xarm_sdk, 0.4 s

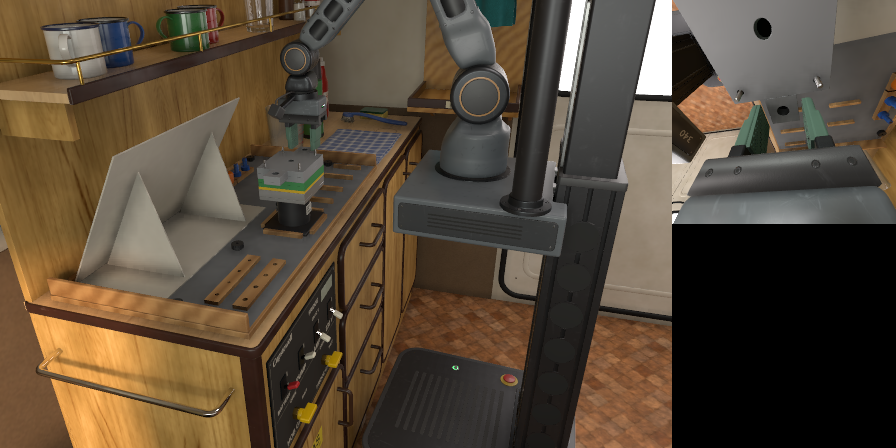R 430 53 976, 0 -1 -100, 100 6 0, 43. Base. Camera -80 1121 1341, 34 -83 -44, -93 -37 -2
arm.set_servo_cartesian([430.3, 52.5, 976.1, 179.8, 0.3, 93.2])
arm.set_gripper_position(388)
base.move(0.0, 0.0, 0.0)

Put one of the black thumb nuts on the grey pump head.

arm.set_servo_cartesian([452.5, 123.7, 996.9, 179.7, 0.4, 102.4])
arm.set_gripper_position(295)
base.move(-0.1, 0.0, 0.0)
